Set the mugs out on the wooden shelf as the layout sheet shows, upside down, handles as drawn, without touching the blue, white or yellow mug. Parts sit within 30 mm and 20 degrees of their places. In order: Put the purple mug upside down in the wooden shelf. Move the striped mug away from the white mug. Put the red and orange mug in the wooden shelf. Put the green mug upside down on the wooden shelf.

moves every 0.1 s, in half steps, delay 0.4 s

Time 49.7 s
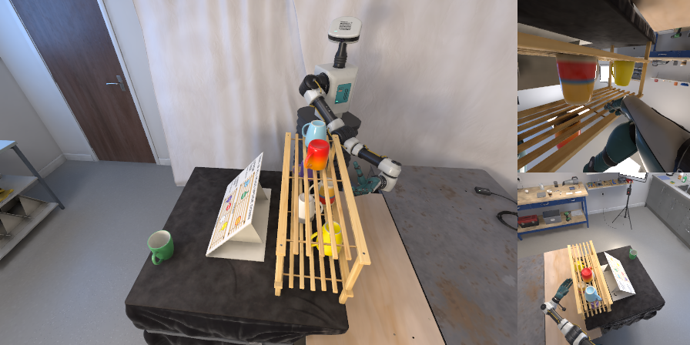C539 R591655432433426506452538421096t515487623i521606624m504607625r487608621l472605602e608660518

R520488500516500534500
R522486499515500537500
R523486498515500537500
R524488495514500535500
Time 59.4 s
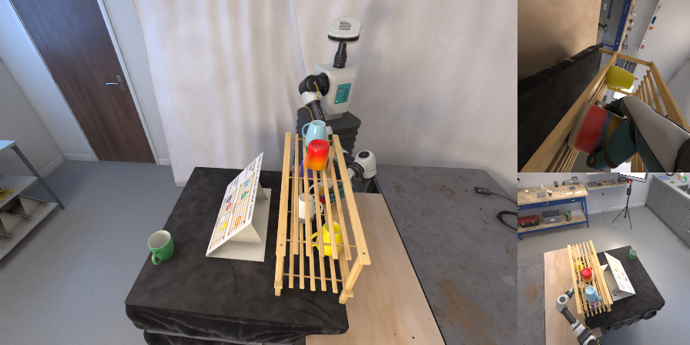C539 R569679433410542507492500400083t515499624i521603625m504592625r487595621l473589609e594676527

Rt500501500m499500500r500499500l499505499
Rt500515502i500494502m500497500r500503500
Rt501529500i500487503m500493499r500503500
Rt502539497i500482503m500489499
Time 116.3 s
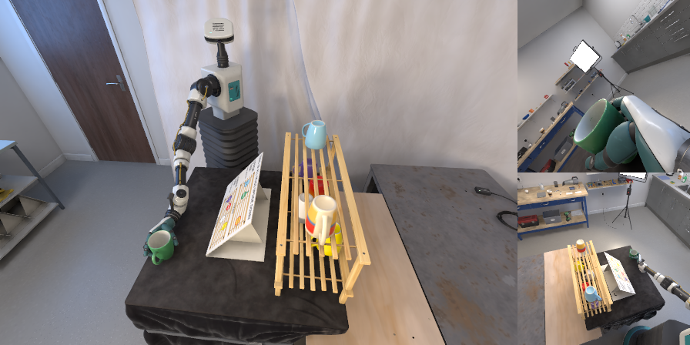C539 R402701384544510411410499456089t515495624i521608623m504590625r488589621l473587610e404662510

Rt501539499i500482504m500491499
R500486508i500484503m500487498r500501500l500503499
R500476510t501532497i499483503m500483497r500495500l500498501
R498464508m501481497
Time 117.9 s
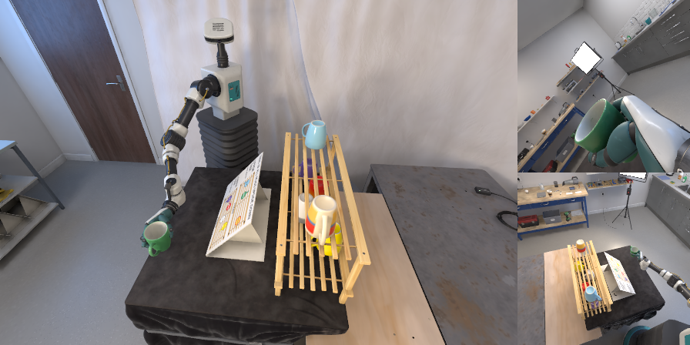C539 R403688385544511411410500456075t514504625i521601626m503586626r487589621l472591609e389658513

R562416508481492533500
R562416512479494531500
R563414516479494531500
R563414520479494531500r500501500
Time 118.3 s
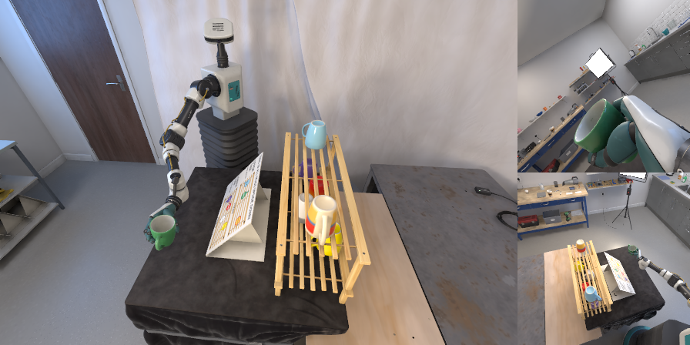C539 R412676384547512412414481452075t514503625i521601626m503586626r487590621l472591609e389657513

R563414524477496531500
R563414526477498529500
R567414531477498529500
R565418533477498529500i499485503r500499500
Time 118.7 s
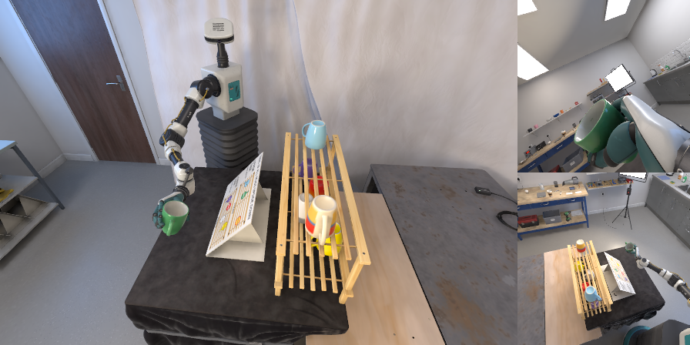C539 R425659386548510413424455453075t515503625i521601626m503586626r487589621l472591609e389656513

R565420535475500529500
R567420537475500529500
R567424537477500531500
R567426537477502531500t502533498r500501500
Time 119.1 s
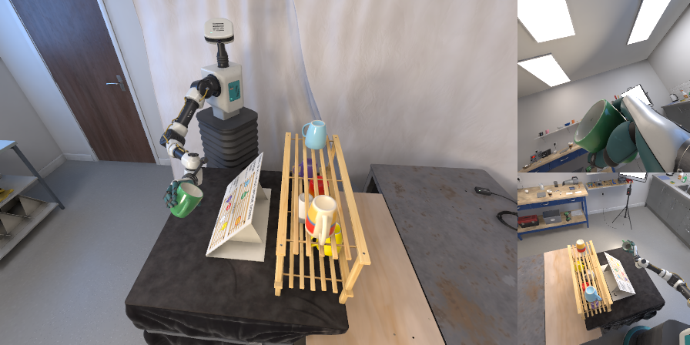C539 R439642391548507412438432461075t515503625i521601626m503586626r487590621l472591609e389656512

R569432535477502529500
R573432533477502529500
R575440529477502531500
R577444525479500531500r500499500
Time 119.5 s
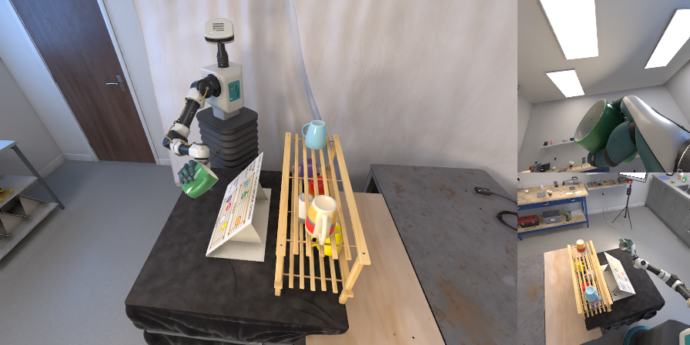C539 R452626398546502411455414474075t515503625i520601626m503586626r487589621l472590609e393657511

R581448523479500531500
R585450521479498531500
R589456521481496531500t501534498i499486503m502487498r500501500
R591458522481494531500
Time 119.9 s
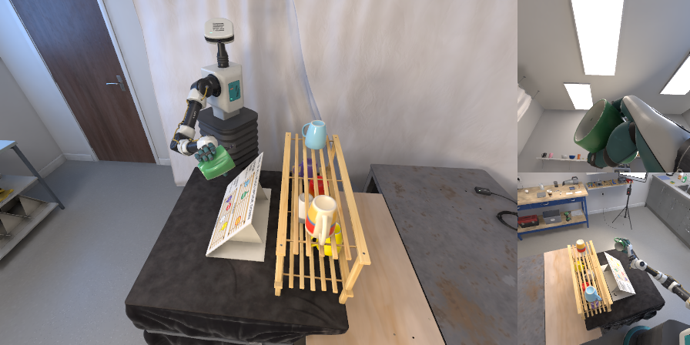C539 R468614404545497411475404490075t515503625i520601626m503586625r487590621l472590609e401660509

R591460524479492531500
R589464523479490531500r500499500
R587466527479490531500
R583466529479488529500
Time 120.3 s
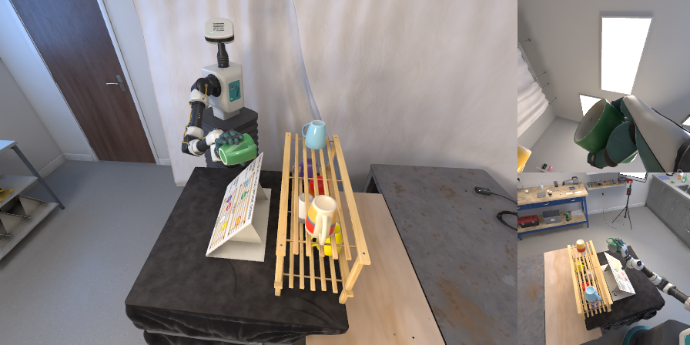C539 R487605407547495412498400505075t515503625i520601626m504586626r487589621l472590609e415661507

R575466531479488529500
R567466533479488529500i500486503r500501500
R559472530479490529500
R551474526479490529500
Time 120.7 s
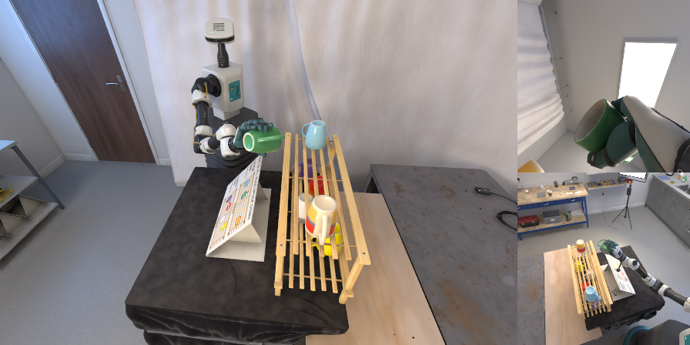C539 R506598411553493416520404521075t515503625i520601626m505586626r487589621l472590609e430659506

R543478522477490529500
R535484517477492529500r500499500
R531492515477492529500
R532500513475494529500
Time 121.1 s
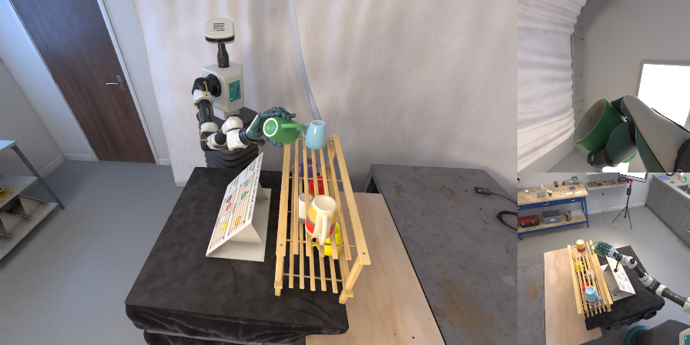C539 R520593417561492421537415538075t515503625i521601626m505586626r487589621l472590609e440653504

R536514513475494527500
R539524516475494525500t500534497r500501500
R545534518473494525500
R549542522471494527500
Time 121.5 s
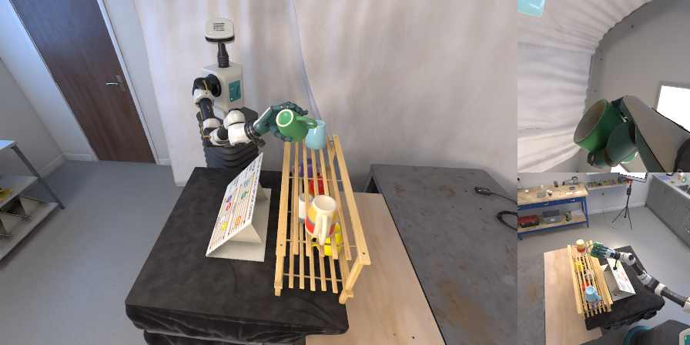C539 R528592419567492426551433553075t515503625i521601626m505586626r487589621l472590609e445647502

R551550526471496525500
R551554530471496525500t501533498i499487503r500499500
R551558532471494525500
R549558534471494525500
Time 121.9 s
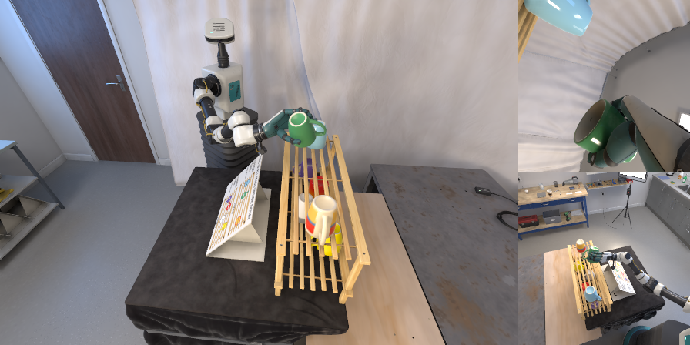C539 R537598422571491431559455567075t515503625i521601626m505586626r487589621l472590609e450642502

R545560534473494523500
R537562529477496519500r500501500
R523542521486498511500
R510516512496498506500
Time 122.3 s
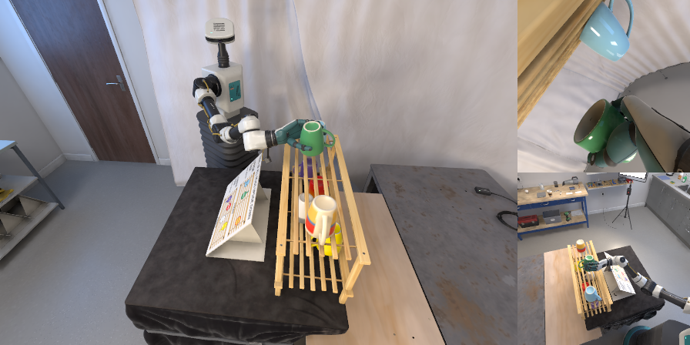C539 R549611427576490435562482576075t515503625i521601626m505586626r487589621l472590609e456642504

hold
R496492504500500500500t502533498m500487498r500499500
hold
R500496504
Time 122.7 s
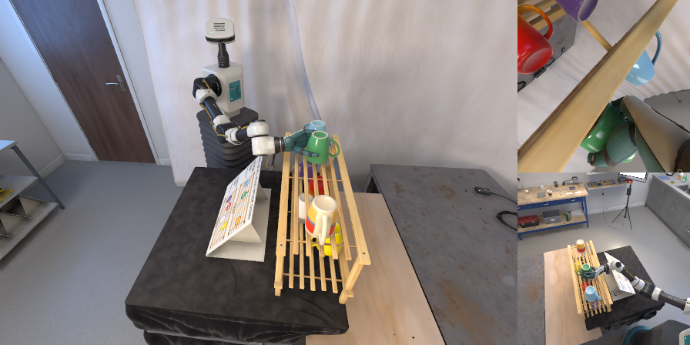C539 R556623432578489439562500579075t515503625i521601626m505586626r487589621l472590609e460644507

R498514506
R494536506r500501500
R494544504
R496532504
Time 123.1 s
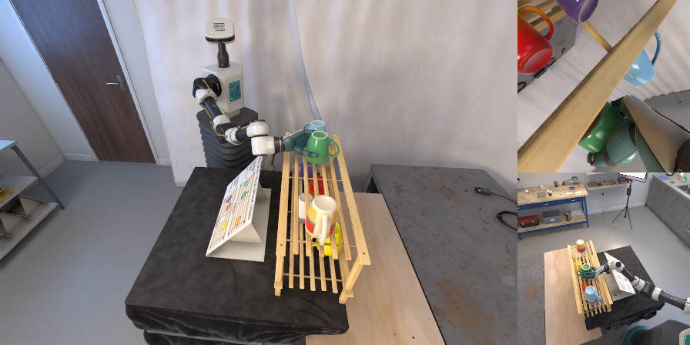C539 R555622432579490439561500579075t515503625i521601626m505586626r487589621l472590609e461644507

R500516506
R500502506r500499500
hold
hold
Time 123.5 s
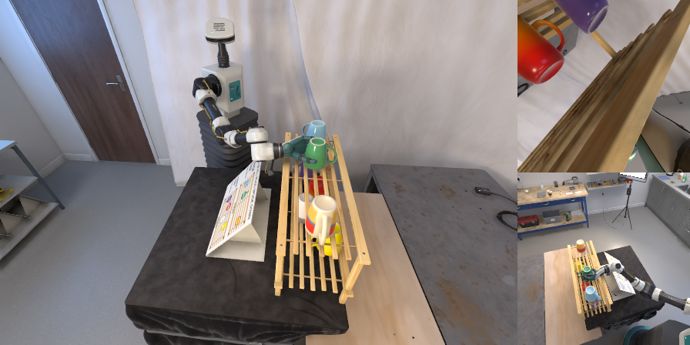C539 R554630432579490439561500579075t516503625i521601626m505586626r487589621l472590609e459647508

hold
Rt501534497r500501500
Rt500520500i499492502m500492499l500501500
Rt500503500i500499500m500499500r500501500l500501500
Rt500498500i500501499m500502500r500501500l500501499
Rt500497501i500503499m500504500r500503500l500503499
Rt499494501i500509496m500512500r500511500l500508497
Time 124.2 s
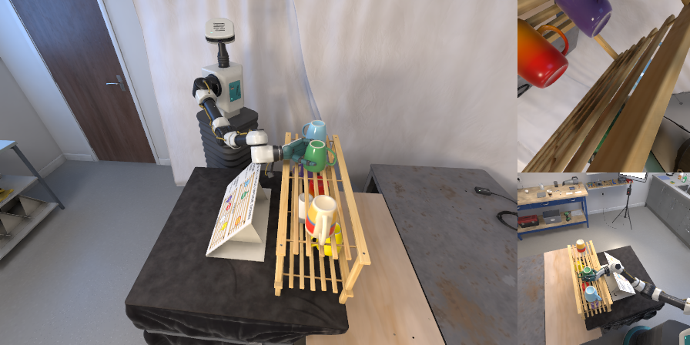C539 R554632432579490439561500579075t516503625i521601626m505586626r487589621l472591609e459648508

R500496504t499486497i500518489m500521498r500516499l499515493
Rt499486496i499518488l500510495
Ri500508494m499509498r500509499
Rt500499499i500497502l500504498
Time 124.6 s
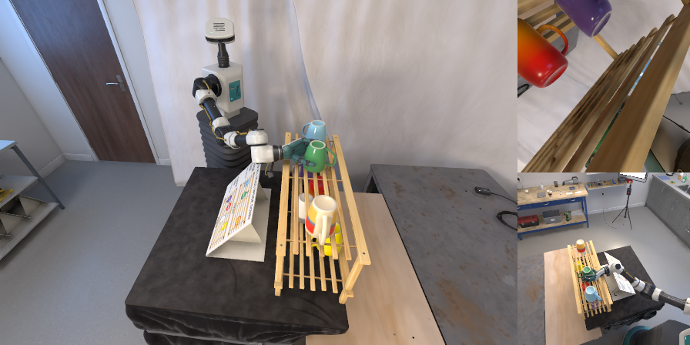C539 R554632432579490439561500579085t516497625i522603625m505590626r487592622l473592608e459648508

Ri500491507l499503498
R498490506i500490507l499503498
R494470510498502500500t500501500i500493504l499503498
R488452512
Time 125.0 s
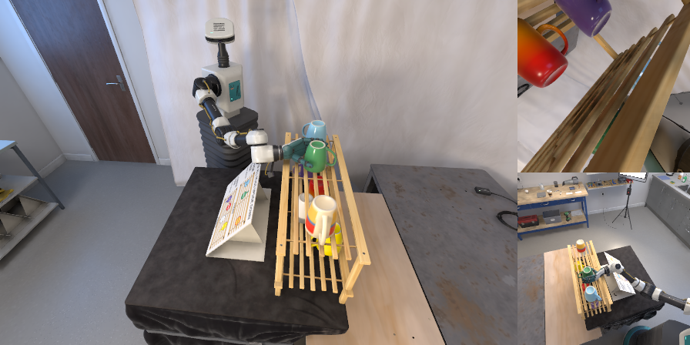C539 R555632432579490439561500579096t515482621i521620615m504609624r487609621l473604603e459648508

R481442513
R473436517
R465426521
R457418524500498500500
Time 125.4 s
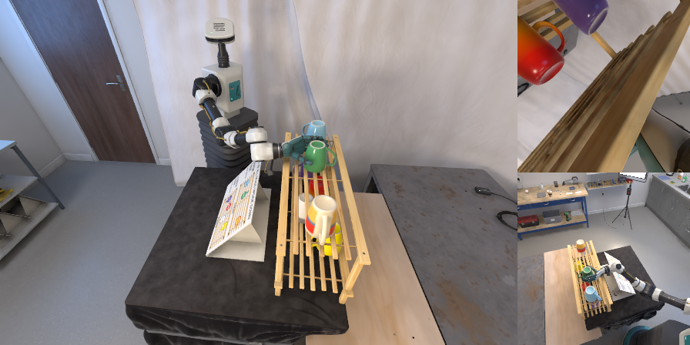C539 R554628433578489438562500579096t515485621i521608623m504609624r487610620l472605602e458648508

R453414530
R453414536500500500500
R453416536
R459428530
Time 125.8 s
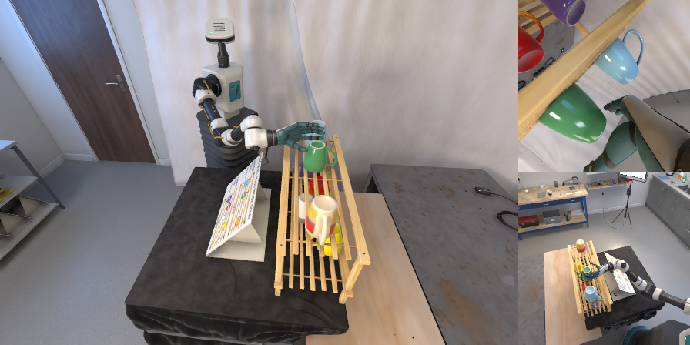C539 R547615436578489438562500579096t515485621i521604625m504609624r487610620l472606601e456649508

R477458517
hold
hold
hold
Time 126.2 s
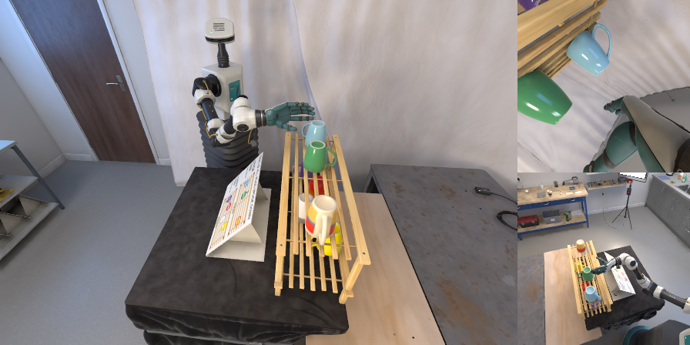C539 R537597442578490438562500579096t515485621i521604625m504609624r487610620l472606601e451648505

hold
hold
R498494506
hold
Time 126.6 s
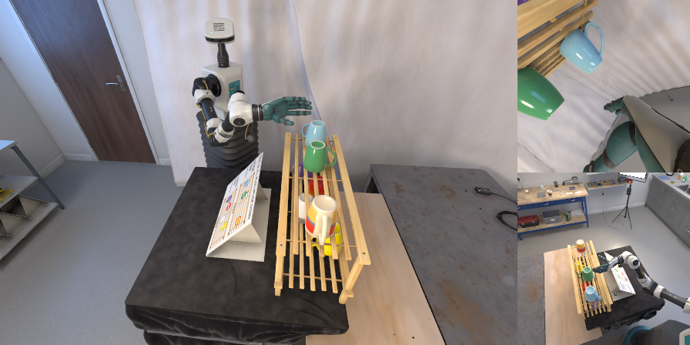C539 R536595443578490439562500579096t515485621i521604625m504609624r487610620l472606601e450647504

hold
hold
hold
hold
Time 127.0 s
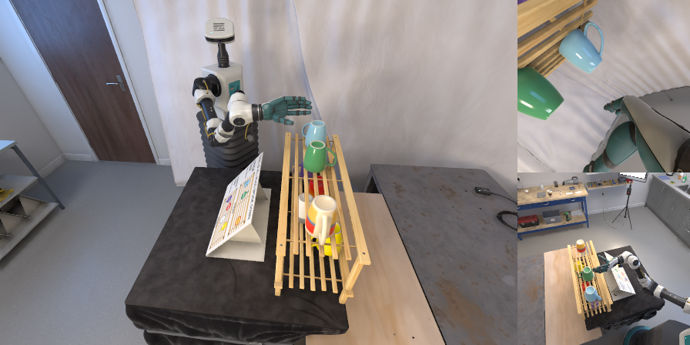C539 R535594443578490439562500579096t515485621i521604625m504609624r487610620l472606601e450647504

hold
hold
hold
hold
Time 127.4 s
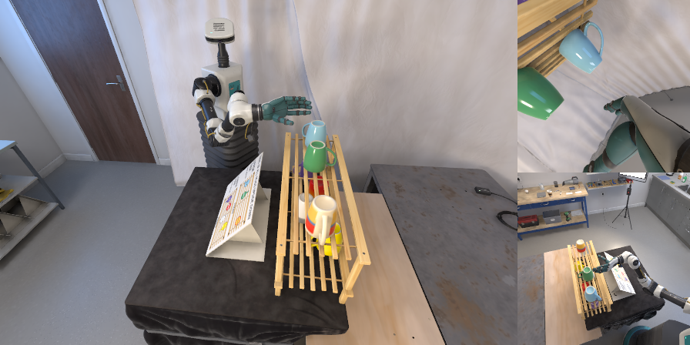C539 R535594443578490439562500579096t515485621i521604625m504609624r487610620l472606601e450647504

hold
hold
hold
hold
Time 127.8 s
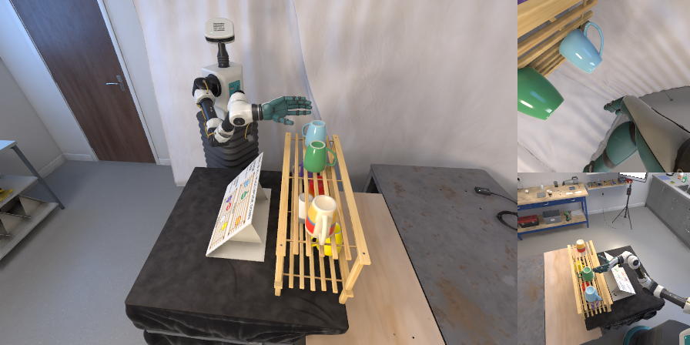C539 R535594443578490439562500579096t515485621i521604625m504609624r487610620l472606601e450647504

done
